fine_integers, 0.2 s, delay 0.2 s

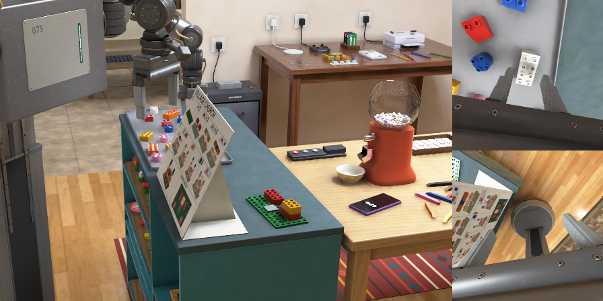R 456 -38 363, 0 0 -100, 0 -100 0, 110. L 51 719 58, 0 0 -100, 84 54 0, 44. Base. Camera 1295 -1184 803, -47 81 -36, 86 51 2
45554,-3811,36275,31413,-2,-2,11000,5075,71914,5849,-15141,-27514,62,4441,0,0,0

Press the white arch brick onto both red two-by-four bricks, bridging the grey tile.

45561,-3803,36272,31414,-1,1,11000,5180,71824,3227,-15136,-27515,61,4441,11,2,-4
